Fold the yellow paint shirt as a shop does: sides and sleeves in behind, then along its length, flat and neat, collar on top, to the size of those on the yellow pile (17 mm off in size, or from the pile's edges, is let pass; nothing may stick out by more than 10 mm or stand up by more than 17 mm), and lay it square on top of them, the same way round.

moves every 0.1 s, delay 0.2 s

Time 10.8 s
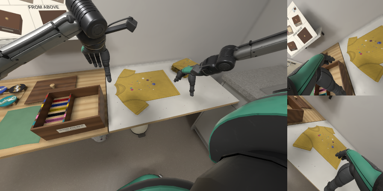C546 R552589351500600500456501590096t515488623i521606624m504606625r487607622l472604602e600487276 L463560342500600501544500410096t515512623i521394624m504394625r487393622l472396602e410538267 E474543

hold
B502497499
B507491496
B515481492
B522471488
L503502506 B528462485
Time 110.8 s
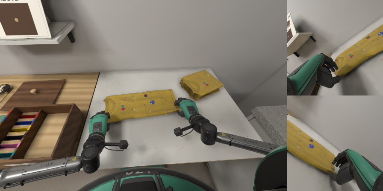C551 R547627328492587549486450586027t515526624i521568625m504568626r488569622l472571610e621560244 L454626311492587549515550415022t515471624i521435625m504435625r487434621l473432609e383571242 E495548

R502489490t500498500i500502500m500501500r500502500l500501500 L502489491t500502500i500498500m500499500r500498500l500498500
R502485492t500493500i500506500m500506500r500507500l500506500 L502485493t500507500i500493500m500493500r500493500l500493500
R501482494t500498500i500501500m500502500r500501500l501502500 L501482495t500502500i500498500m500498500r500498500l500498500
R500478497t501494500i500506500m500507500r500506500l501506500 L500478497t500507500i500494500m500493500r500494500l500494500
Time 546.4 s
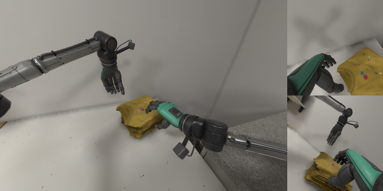C532 R511580330458578547452437561054t515512625i521582625m504582625r487582622l472585610e620550254 L471564362529593476550464421070t515496625i521411625m504410625r487410621l472408608e418529288 E498522

R522491490
R519494492498500499500
R516497493498500499500
R509498496
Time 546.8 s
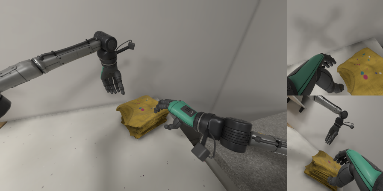C532 R520576326460580545450440562054t515512625i521582625m504582625r487582622l472585610e624544244 L471564362529593476550464421070t515496625i521411625m504410625r487410621l472408608e418529288 E498522

hold
hold
L501500497502501501500
L502499494505502503500e492495496
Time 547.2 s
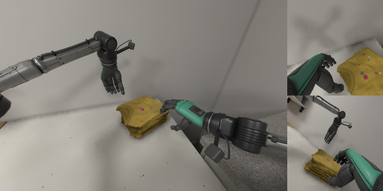C532 R523575325461581544450441563054t515512625i521582625m504582625r487582622l472585610e625543241 L471564362529593476550464421070t515496625i521411625m504410625r487410621l472408608e418529288 E498522

R500500499 L503499491507502504500
L503499489508503504500
L504500487509503505500
L504499487509504506500
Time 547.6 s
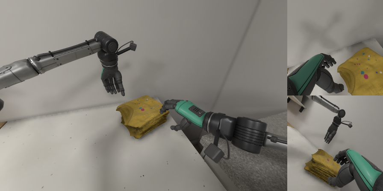C532 R523575325461581544450441563054t515512625i521582625m504582625r487582622l472585610e625543241 L472564360524596483549474417070t515496625i521411625m504410625r487410621l472408608e414527286 E498522

L504499488509504506500
L503500489508503505500
L503500490507503504500
L503499492506502503500
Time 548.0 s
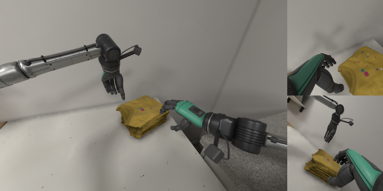C532 R523575325461581544450441563054t515512625i521582625m504582625r487582622l472585610e625543241 L473564356516599494546487412070t515496625i521411625m504410625r487410621l472408608e409527284 E498522

L502499495
hold
hold
hold
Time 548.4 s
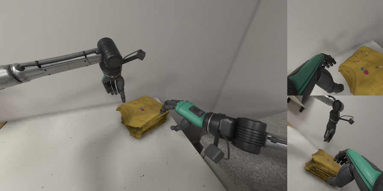C532 R523575325461581544450441563054t515512625i521582625m504582625r487582622l472585610e625543241 L474564353512599500545495411070t515496625i521411625m504410625r487410621l472408608e408527283 E498522

R496500502 L499500504499499500500i500502500m500501500r500501500l500501500
R493500504 L498501509499498500500t500495500i500504500m500502500r500502500l500502501
R490501505501500501500 L497502513498497500500t500501500i500501500m501500500
R488502506 L497504514498496500500t500496500i500503500m500502500r500502500l500502500
R486503506502500501500 L497505515498495500500t500499500i500501500m500502500l500501500
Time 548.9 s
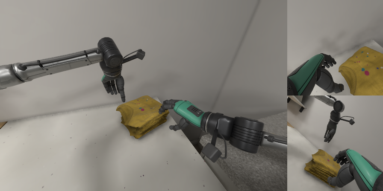C532 R521576326461581544450441563054t515512625i521582625m504582625r487582622l472585610e624544245 L473564356512599499546494412066t515493625i521414625m504412625r487411621l472410609e410527284 E498522

R485504507e493505518 L498507515498495500500i500503500m500501500r500502500l500501500
R484505507501500501500 L499510515498495500500t500494500i500504500m500502500
R483505507502500501500 L500512515498494500500t500501500i500501500m500501500r500502500l500502500
R484507507 L500513514498494500500t500497500i500502500m500502500
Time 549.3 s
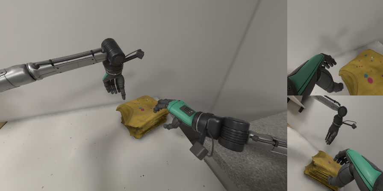C532 R516577329460579546451439562054t515512625i521582625m504582625r487582622l472585610e621547252 L472567362513599497552490415063t515492625i521416625m504413625r487413621l472412609e415528286 E498522

R484507506501500501500 L501514512498494500500t500500499i500500501m500502500r500502500l500502500
R485508506501500501500 L503514509498495500500t500498500i500501500m500501500r500502500e513503505
R485510505501500501500 L504514507498496500500t500494500i500504500m500502500r500502500l500502500e512502504
R487510505 L503515506t500499500i500500499m500501500r500502500l500501500
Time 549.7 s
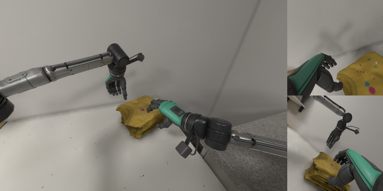C532 R508580332458578547452437561054t515512625i521582625m504582625r487582622l472585610e617552258 L473573367513599494559487421058t515489624i521418626m504415625r487416621l472414609e421530289 E498522

R488509504 L504516505t500495500i500502500m500502500r500502500l500501500
R490509503501500501500 L504516503500500499500t500501500i500499500m500503500l500501500
R492508502 L504514502
R495504501 L501508501
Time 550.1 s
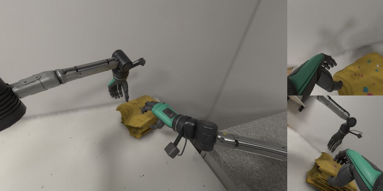C532 R504584333458577548452437561054t515512625i521582625m504582625r487582622l472585610e613556262 L474578369513599493561486422052t515485625i521420625m504417625r487418621l472416609e424532290 E498522

R498501500
L500500500
hold
Lt500498500i500503500m500503500r500503500l500502500
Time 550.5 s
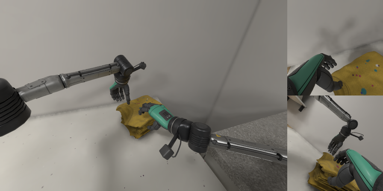C532 R502586334458577548452436560054t515512625i521582625m504582625r487582622l472585610e612557263 L475582370514599493561486422053t515487625i521419625m504419625r487418621l472417609e424533290 E498522

R500502500 L500501499t500496500i500502500m500501500
R500505500 L501502499500499500500t500498500i500502500m500502500r500502500l500502500
R500506499 L501503499t500497500i500502500
R501506499 L501504499t500493499i500504500m500503500r500503500l500503500
R501506499 L501504498501500501500t500500499i500500501m500501500
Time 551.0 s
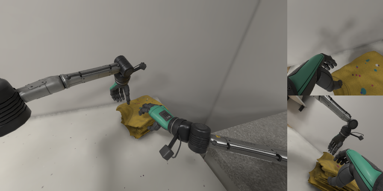C532 R502587334458577548452436560054t515512625i521582625m504582625r487582622l472585610e612558263 L475582370514599493561486422048t515484625i521421625m504421625r487421621l472419609e425534290 E498522

R500506500 L500504499t500497500i500502500m500502500
R499505500 L500504499501500501500t500501501i500502500m500502500r500502500l500502500
R500506500 L501504499501500501500t500498500m500501499
R500506500 L501504498502500502500t500501500m500502500
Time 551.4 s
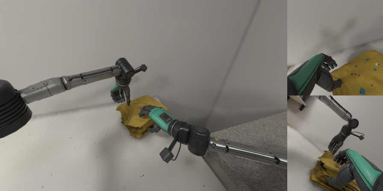C532 R502589334458577548453436560054t515512625i521582625m504582625r487582622l472585610e612560262 L475584369513599494562487422042t515481624i521424626m504423625r487423621l472422609e424535290 E498522

R500506500 L501504498503500502500m500501500
R500505500 L501504498504500503500t500501500
R500505500 L501505498505500504500
R500505500 L502505498506500505500
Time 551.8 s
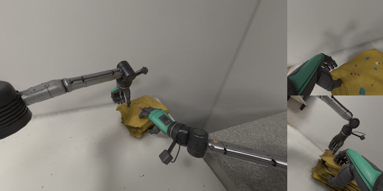C532 R502592334457577548452436560054t515512625i521582625m504582625r487582622l472585610e612561262 L476586369511599497562491422041t515481624i521425625m504425625r487425621l472423609e424535290 E498522

R500505499e499500501 L502504498507500505500
R500504499 L502502497506500505500
R501502499 L501501497504500503500
R502501499 L501501496
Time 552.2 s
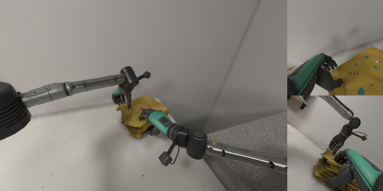C532 R502594334457577548453436560054t515512625i521582625m504582625r487582622l472585610e612562262 L476588369504600506562502422040t515481624i521425625m504425625r487425621l472423609e424535290 E498522

R503500499 L500501496
R502499498 L501501496
R502499498 L501501496t499502501
R502500498 L501500496
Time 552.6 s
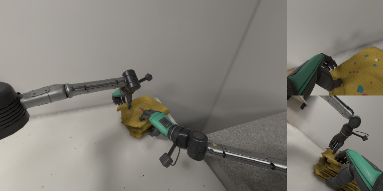C532 R503594333457577548453436560054t515512625i521582625m504582625r487582622l472585610e612562261 L476588367502600508562505422039t516479624i521425625m504425625r487425621l472423609e423535290 E498522

R503500498 L501500496t498503501e500496500
L501500497t498504500
hold
L500501499t499504500
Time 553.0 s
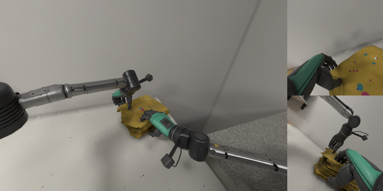C532 R504594333458577548452436560054t515512625i521582625m504582625r487582622l472585610e613561260 L477588366502600508562505422039t515479625i521425625m504425625r487425621l472423609e423534290 E498522

hold
hold
hold
hold
hold
Lt499504500
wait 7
L499499500495500496500t499502500
R500500500 L498497501490501492500
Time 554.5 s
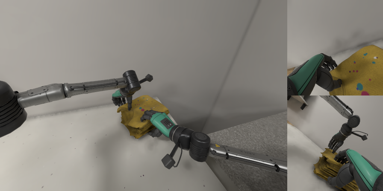C532 R504594333457577548452436560054t515512625i521582625m504582625r487582622l472585610e613561260 L477588366502600508562505422041t515481624i521425625m504425625r487425621l472423609e423534290 E498522

L496495504487500490500
L495494506487500489500
L495494507488500490500t501499500
L494493508490500492500t501499500i500499500m500499500r500499500l500499500
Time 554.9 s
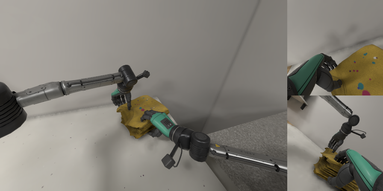C532 R504595333458577548452436560054t515512625i521582625m504582625r487582622l472585610e613561260 L476587366513599494561487422043t514483624i521425625m504425625r487425621l472423609e423535290 E498522

R500497499 L495491507493500494500
R500493499 L496488505495500496500t500502500i500497500m500497500r500497500l500496500
R500489500 L496485502497500498500i500497500m500497500r500497500l500497500
R500486500 L496483500498500499500
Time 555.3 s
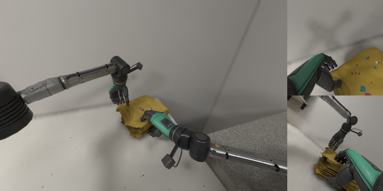C532 R504594333457577548453436560054t515512625i521582625m504582625r487582622l472585610e613561260 L475584368524595481559470425043t515482624i521424625m504424625r487424621l472422609e425535290 E498522

R500484500 L497485498t500504500i500497500m500497500r500497500l500497500
R501483499 L498488497500501499500t500503500l500498500
R504483498 L498489496500502499500t500504500i500496500m500496500r500496500l500496500
R508484496499500499500 L498488495500502498500t500502500i500498500m500498500r500498500l500498500
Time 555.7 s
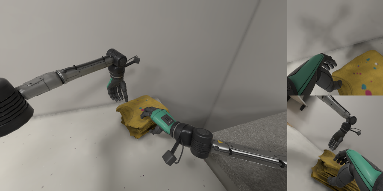C532 R504588333457577548452436560054t515512625i521582625m504582625r487582622l472585610e614558261 L473578368525594478558467426050t515486624i521421625m504420625r487420621l472418609e425533290 E498522

R513484494 L498486494500502498500t500503500i500496500m500497500r500496500l500497500
R517484493499500499500 L498485493500502498500i500498500r500498500
R521484492499500499500 L498485493500503499500t501504500i500497500m500496500r500496500l501499500e493491497
R523486490498500499500 L498485494500503499500t501502500m500498500r500498500l500498500
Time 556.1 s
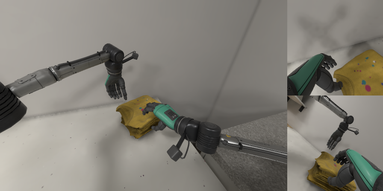C532 R508582331458578547452437561054t515512625i521582625m504582625r487582622l472585610e618552257 L473573366527594478555466424057t514489624i521417626m504417625r487416621l472414609e421532289 E498522

R524488490498500498500 L498486494500502498500t500504500i500496500m500497500r500497500l501499500
R523491490498500498500 L498487494500502498500t500502500i500498500l500497500
R521494491498500499500 L498489495500502499500t500504500i500497500m500496500r500497500l501499500
R518496493498500499500 L499491497500502499500l500498500
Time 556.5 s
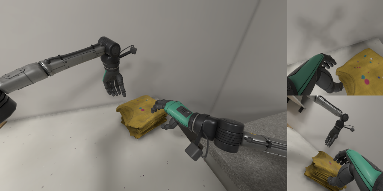C532 R518576327460580546450440563054t515512625i521582625m504582625r487582622l472585610e623545247 L472566363528593477551465422065t515493624i521413626m504413625r487413621l473411609e418529288 E498522

R511498496 L500495498t500502500i500498500l500498499
L500498499
hold
hold
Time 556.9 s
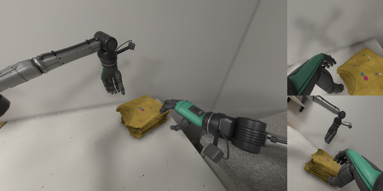C532 R523575325461581544450441564054t515512625i521582625m504582625r487582622l472585610e625543241 L471564362529593477550465421070t515496624i521411626m504411625r487411621l473412609e417528288 E498522

L501499497502501501500
L502499493504502503500
L503499490506502504500
L503499489508503505500
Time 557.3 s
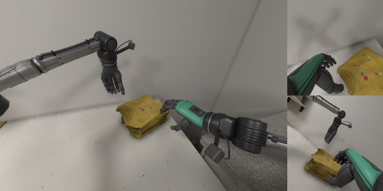C532 R523575325461581544450441564054t515512625i521582625m504582625r487582622l472585610e625543241 L472564362528593478549466420070t515496624i521411626m504410625r487411621l473412609e416528287 E498522

L503499489509503505500
L504499488509504505500
L504499488508504506500
L503499488508503506500
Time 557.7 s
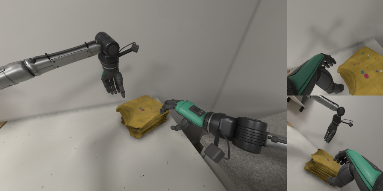C532 R523575325461581544450441564054t515512625i521582625m504582625r487582622l472585610e625543241 L473564358520597488548479415070t515496624i521411626m504410625r487411621l473412609e411528285 E498522

L503500490507503504500
L502500492505502503500
L501500496503501502500
L501500498501501501500
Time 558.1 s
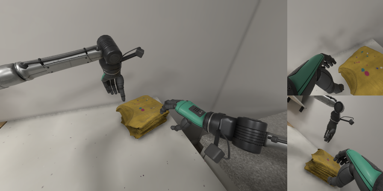C532 R523575325461581544450441564054t515512625i521582625m504582625r487582622l472585610e625543241 L474564354513599498545492411070t515496624i521411626m504410625r487411621l473412609e408527283 E498522

hold
hold
R498500502 L501500506499499500500t500498500i500501500m500502500r500501500l499498499e505496502
R497501505 L503500511499497500500t500495500i500502500m500501500r500502500l499499500
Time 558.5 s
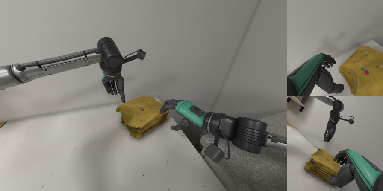C532 R523575325461581544450441564054t515512625i521582625m504582625r487582622l472585610e625543241 L474564353512599499544494410070t515496624i521411626m504410625r487411621l473412609e408527283 E498522

R495502508501500501500 L505501516499496500500t500498500m500502500
R495503510 L506502518498496500500t500497500r500502500l499499499
R494504510501500501500 L506504520498495499500t500493500i500504500m500503500r500502500
R494504511502500501500 L507505520498495499500t500499500i500499500m500501500r500503500l500501500
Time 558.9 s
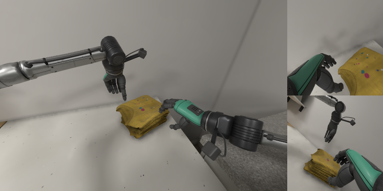C532 R521576327460580545450440563054t515512625i521582625m504582625r487582622l472585610e624544245 L476564359512599498548492413065t515492624i521413626m504412625r487413621l473412610e414526286 E498522

R493505512 L508508520498494500500t500496500i500502500m500502500r500502500
R493506513502500501500e495504513 L509510520498494500500t500501500i500502500m500502500r500502500l500502500
R494507512501500502500 L509511520498494500500t500498500i500501500m500501500
R494507511501500502500 L510511519498494499500t500493500i500503500m500502500r500502500l500502500
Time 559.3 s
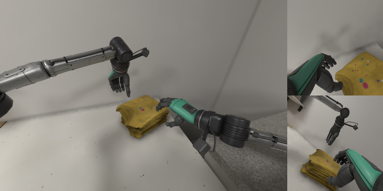C532 R519578332460579546451439562054t515512625i521582625m504582625r487582622l472585610e622547250 L478567366513599495554489417059t515488624i521414626m504414625r487415621l473413609e424528289 E498522

R494509511501500501500 L510512517499495499500t499500500i500500499m500501500
R495509511 L510513515499496500500t500496500i500503500m500502500r500503500l500502500
R496509510 L509515513499498500500t500502500m500502500r500502500
R497509509 L509517511499499499500t500498500m500501500r500502500l500502500
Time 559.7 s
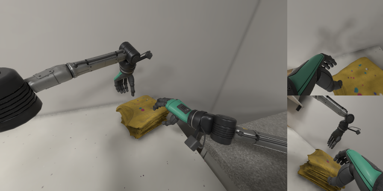C532 R517581337458577547452437561054t515512625i521582625m504582625r487582622l472585610e619550254 L482572373514599493560486421054t515486624i521417625m504416625r487417621l473415609e436530292 E498522

R497508507501500501500 L507518509t500493499i500504500m500502500
R497507505 L506515506t500501500i500501500m500501500r500501500
R498504503 L504509503t500497500i500503500m500502500
L501503501t500504500i500501500m500502500
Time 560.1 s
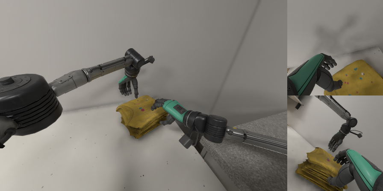C532 R515585340457577548452436560054t515512625i521582625m504582625r487582622l472585610e618553256 L486579378515598492561484423047t515481624i521420625m504418625r487419622l473418609e443534293 E498522

Lt500503500
Li500499500
hold
hold
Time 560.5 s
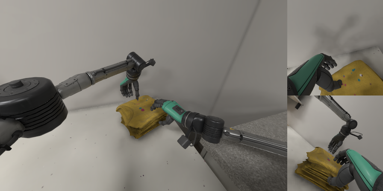C532 R515586341457577548453436560054t515512625i521582625m504582625r487582622l472585610e617553257 L486581378515599492561484423050t515486624i521421626m504420625r487420622l473418609e444534293 E498522

R500500500 L501500500t500498500i500501500r500502500l500503500
R501502500 L502501501t501494500i500504500m500502500
R501503500 L504503502t500499500i500501500m500501500r500502500
R501504500 L504504503501500501500t500495500i500503500m500502500
R500503500 L504504503t500502500i500499500
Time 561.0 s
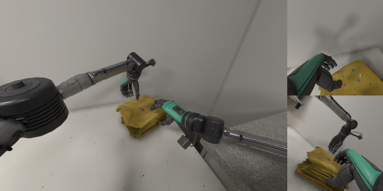C532 R515587341457577548452436560054t515512625i521582625m504582625r487582622l472585610e617554257 L487581379515599492561484423045t515482624i521423626m504421625r487422622l473420609e445535293 E498522

R500503500 L504503502t500499500i500502500m500503500r500502500l500502500
R500503500501501500500 L504504501t500501500i500501500
R501504500 L504504502501500501500l500501500
R500505499 L504504502
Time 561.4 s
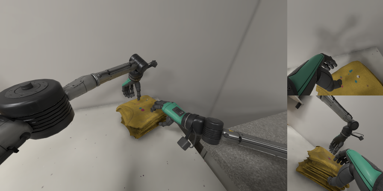C532 R515588341458576549453436560054t515512625i521582625m504582625r487582622l472585610e617555256 L489583380514599493561486422043t515482624i521424626m504424625r487423622l472422609e448535293 E498522

R500505500 L504504501502500501500t500499500i500501500m500501500r500501500l500501500
R500506500 L503504501502500501500t500496500i500503500
R500505500 L502505501502500501500t500499500i500501500r500501500
R500506499 L503505500502500501500
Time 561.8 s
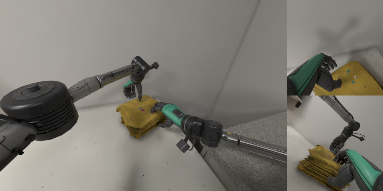C532 R515590341458576549453435560054t515512625i521582625m504582625r487582622l472585610e617557256 L490585381513599495562488422041t515481624i521426626m504425625r487424622l472423609e450536293 E498522

R500506500 L502505499503500502500
R500506500 L502504499504500504500
R500505500 L501504498505500504500e496498501
R500505500 L502504497505500504500
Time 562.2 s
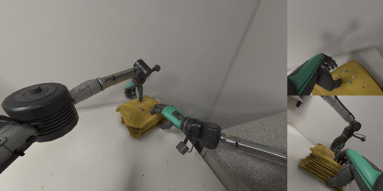C532 R515593341458576549453435560054t515512625i521582625m504582625r487582622l472585610e617558256 L491587381509600500562495422040t515481624i521426626m504425625r487425622l472423609e450537293 E498522

R500504500 L501503497505500504500
R501503499 L502502497
R501501498 L501500497
R502500498 L501500497
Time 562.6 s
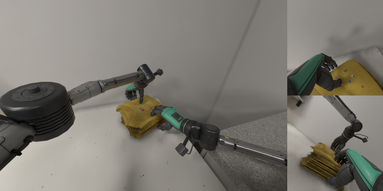C532 R516595341458576549453435560054t515512625i521582625m504582625r487582622l472585610e616560256 L492588380505600505562501422039t515480624i521426626m504425625r487425622l472423609e448537293 E498522

L502500497
R502499499 L502500496t499502500
R502499498 L502500496
R502500498 L502500496
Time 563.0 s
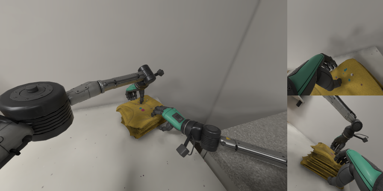C532 R516595341458576549453435560054t515512625i521582625m504582625r487582622l472585610e617559255 L492588379505600505562501421039t515479624i521426626m504425625r487425622l472423609e447537293 E498522

R501500498 L502500497t500503501
hold
hold
Lt500503500
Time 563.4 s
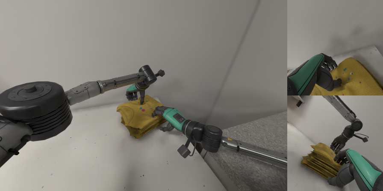C532 R517595340458576549453435560054t515512625i521582625m504582625r487582622l472585610e617559254 L493588378505600505562501421040t515481624i521426626m504425625r487425622l472423609e447537293 E498522

hold
hold
hold
hold
hold
Lt500503500
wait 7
Lt500502501
hold
Lt500501501
hold
Lt500502500
hold
L500500500498500498500
R500500500499499500500 L499498501494500494500
L497496503490500492500
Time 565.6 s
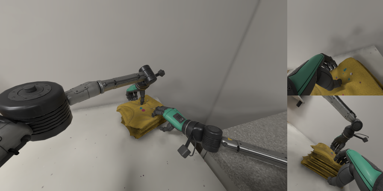C532 R517595340458576549453435560054t515512625i521582625m504582625r487582622l472585610e617559254 L493588378505600504562500421040t515481625i521426626m504425625r487425622l472423609e447537293 E498522

L496495505487500490500t500502499
R501500499 L495493507488500491500t500500499
L495493508491500492500i500499500m500499500r500499500l500499500
R500498499 L495492507494500495500
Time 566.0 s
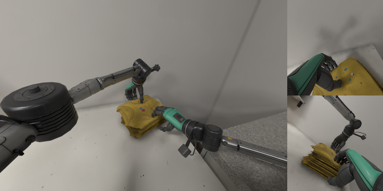C532 R517595340457577548452436560054t515512625i521582625m504582625r487582622l472585610e617558254 L492586379518598488560479423042t515483624i521426626m504425625r487425622l472423609e452537292 E498522

R500494500 L496492505496500497500i500499500
R500494500 L498493502498500498500
hold
hold
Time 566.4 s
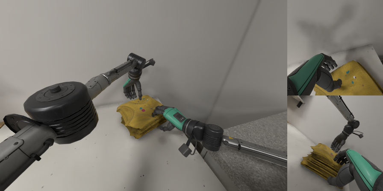C532 R517593340457577548453436560054t515512625i521582625m504582625r487582622l472585610e617558254 L491583380524595481559470425043t515482624i521425626m504424625r487424622l472422609e464535290 E498522

hold
R500499500
hold
R500497500 L500497499t500502501i500498500m500498500r500498500l500498500e493499502
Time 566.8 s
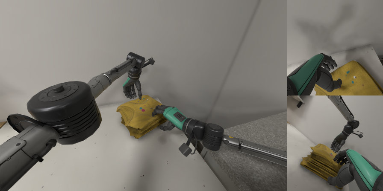C532 R517593340457577548452436560054t515512625i521582625m504582625r487582622l472585610e618557254 L490583380524595481559470425043t515482624i521425626m504424625r487424622l472422609e464535290 E498522

R500495500 L498492497501500501500
R500491500 L495488495t500503500i500497500m500497500r500497500l500497500
R499489499 L493485493501500501500
R499487499 L494484492501500501500t500503500i500497500m500497500r500497500l500497500
